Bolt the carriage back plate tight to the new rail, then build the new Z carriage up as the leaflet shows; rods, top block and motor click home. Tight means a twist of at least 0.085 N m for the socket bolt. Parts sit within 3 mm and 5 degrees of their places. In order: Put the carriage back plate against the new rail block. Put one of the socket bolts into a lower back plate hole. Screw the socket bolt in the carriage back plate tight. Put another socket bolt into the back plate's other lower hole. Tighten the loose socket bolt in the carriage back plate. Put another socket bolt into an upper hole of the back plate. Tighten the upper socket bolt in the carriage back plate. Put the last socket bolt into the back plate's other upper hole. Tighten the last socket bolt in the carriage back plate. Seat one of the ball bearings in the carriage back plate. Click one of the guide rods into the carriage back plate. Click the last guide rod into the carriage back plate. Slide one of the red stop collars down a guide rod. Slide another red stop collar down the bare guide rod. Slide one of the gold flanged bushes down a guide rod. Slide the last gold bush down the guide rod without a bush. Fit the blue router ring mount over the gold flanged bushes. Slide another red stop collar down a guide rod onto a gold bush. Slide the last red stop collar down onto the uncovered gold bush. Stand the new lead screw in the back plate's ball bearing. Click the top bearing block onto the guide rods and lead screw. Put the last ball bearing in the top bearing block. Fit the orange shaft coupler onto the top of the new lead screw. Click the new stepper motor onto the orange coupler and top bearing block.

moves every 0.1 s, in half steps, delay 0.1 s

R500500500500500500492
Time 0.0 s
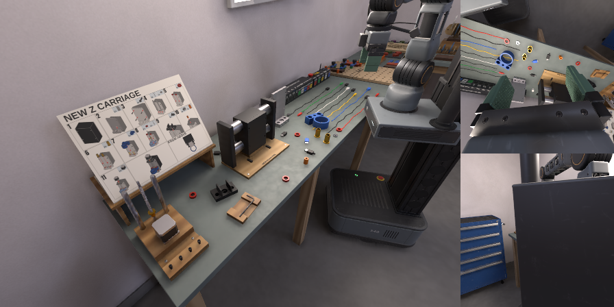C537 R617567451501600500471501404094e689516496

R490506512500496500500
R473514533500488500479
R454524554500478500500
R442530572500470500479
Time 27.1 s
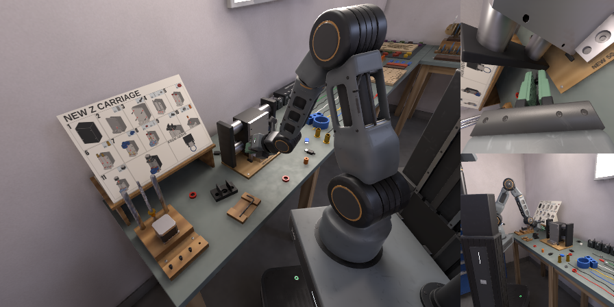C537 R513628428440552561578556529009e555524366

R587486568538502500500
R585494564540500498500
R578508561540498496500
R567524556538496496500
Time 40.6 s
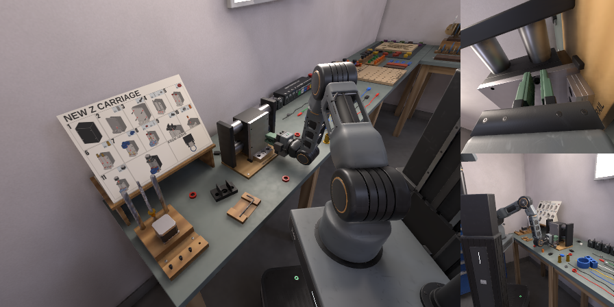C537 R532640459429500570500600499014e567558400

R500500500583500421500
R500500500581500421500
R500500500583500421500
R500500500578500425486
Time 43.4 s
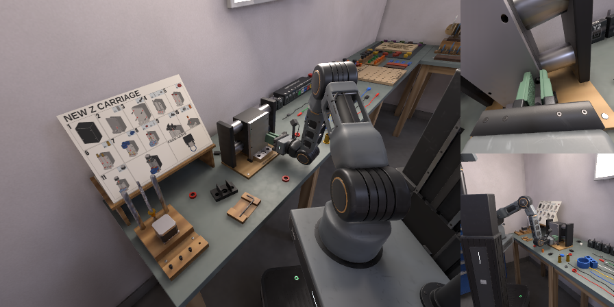C537 R532640459429500570569518570009e567558400

R500500500500500500500
hold
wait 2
R500500500467500533500
R500500500433500565500
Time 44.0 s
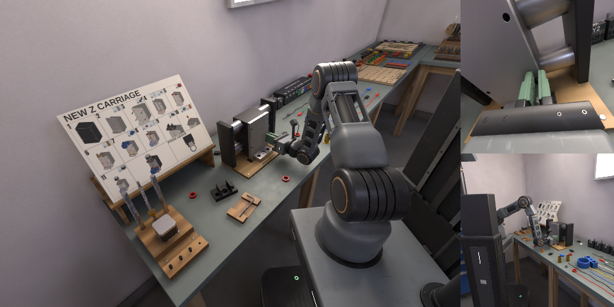C537 R532640459429501570569521569008e567558400

R500500500419500579500
R500500500419500579500
R500500498419500579500
R500500498419500579500
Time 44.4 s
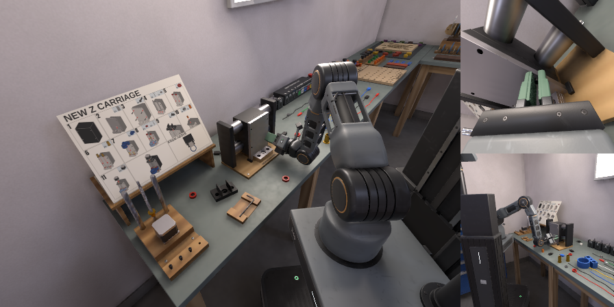C537 R532640459429501570543580543008e567558400

R500500498419500579500
R500500498422500575510
R500500498447500551506
hold
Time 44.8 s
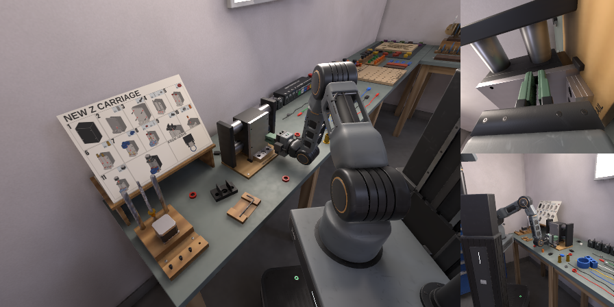C537 R532640459429501570489599488008e567558400

R500500498525500476500
R500500498562498440500
R500500500579500423500
R500500502583500421500
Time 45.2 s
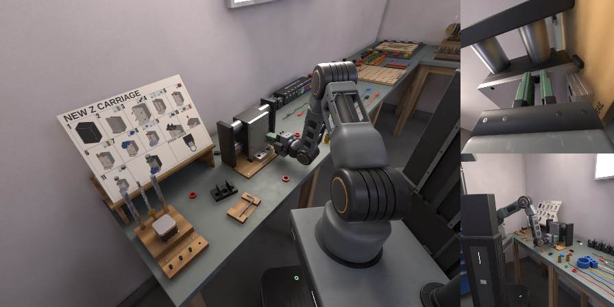C537 R532640459429501570508599507014e567558400

R500500500581500421500
R500500500581500421500
R500498500583500421500
R500500500578500425486
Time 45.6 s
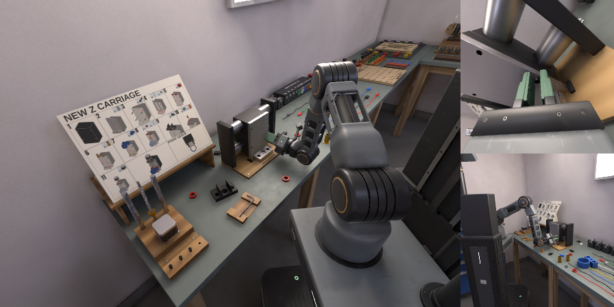C537 R532640459429501570552568552014e567558400

R500500500553500449500
hold
R500500500475500524500
R500500500438500560500
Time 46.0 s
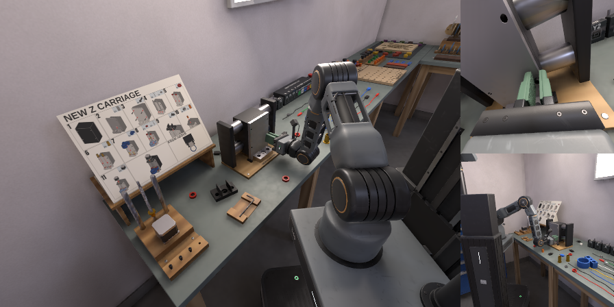C537 R532640459429500570569523569009e567558400

R500500500421500577500
R500500500419500579500
R500500500419500579500
R500500500419500579500
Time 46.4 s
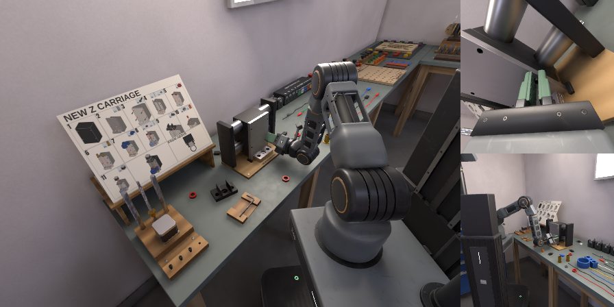C537 R532640459429500570543579543009e567558400

R500500500417500579500
R500500500422500575510
R500500500447500551506
hold
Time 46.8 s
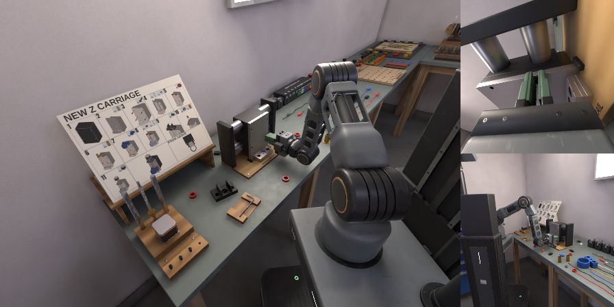C537 R532640459429501570489599488009e567558400

R500500500525500476500
R500500500562500440500
R500500500579500423500
R500500498581498421500
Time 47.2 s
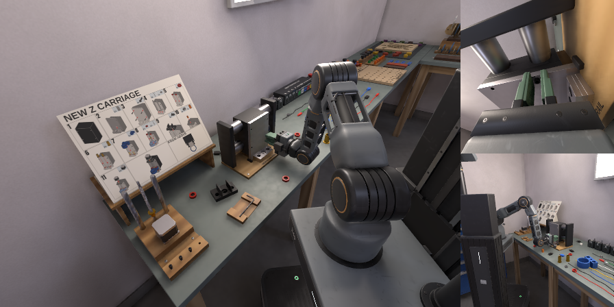C537 R532640459429501570508599507015e567558400

R500500498581498421500
R500498500583500421500
R500498500583500421500
R500500500578500425485
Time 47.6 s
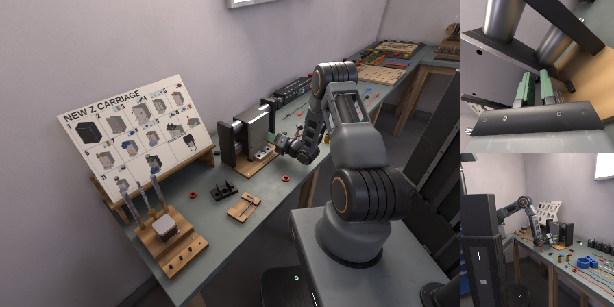C537 R532640459429501570552567552015e567558400

R500500500553500449500
R500500500527500476500
hold
R500500500502500498500
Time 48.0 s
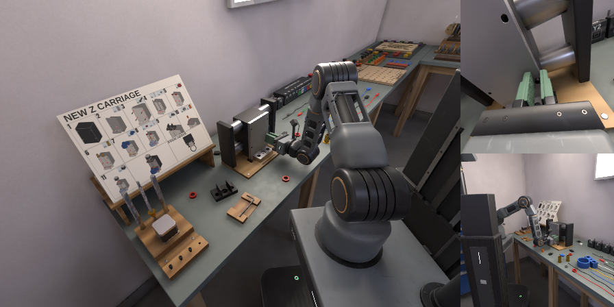C537 R532640459429500570569519570010e567558400

hold
hold
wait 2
R500500500466500531500
R500500500433500565500
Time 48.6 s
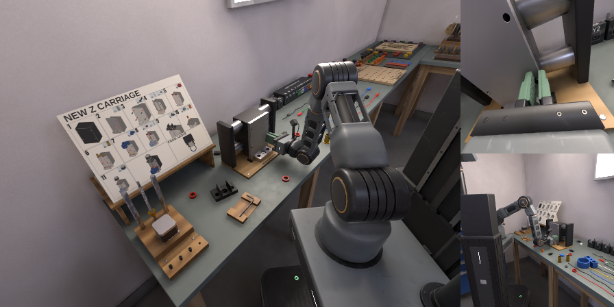C537 R532640459429501570569521570009e567558400

R498500500419500579500
R498500500419500579500
R498500500419500579500
R498500498419500579500
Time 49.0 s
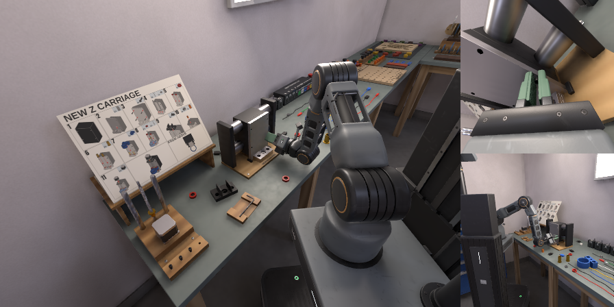C537 R532640459429501570537585537009e567558400

R500500498419500579500
R500500498422500575510
R500500498447500551506
hold
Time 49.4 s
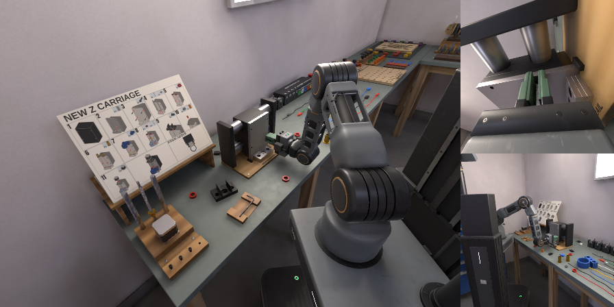C537 R532640459429501570484597483009e567558400

R500500498525500476500
R500500500562500440500
R500500500579500423500
R500500500581500421500
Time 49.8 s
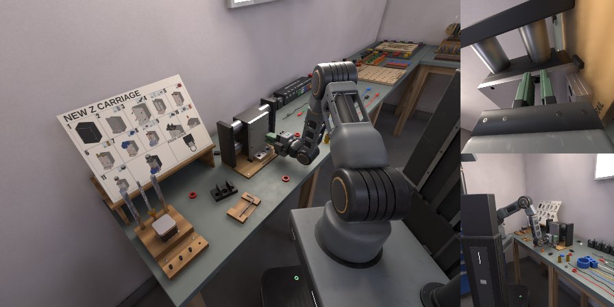C537 R532640459429501570500600500015e567558400

R500500500581500421500
R500500500581500421500
R500500500583500421500
R500500500578500425486
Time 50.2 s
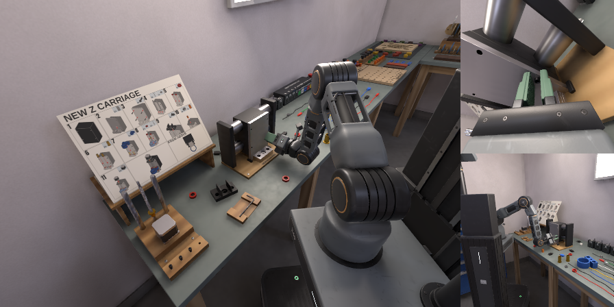C537 R532640459429501570557560557015e567558400

R500500500553500449500
hold
R500500500475500524500
R498500500438498560500
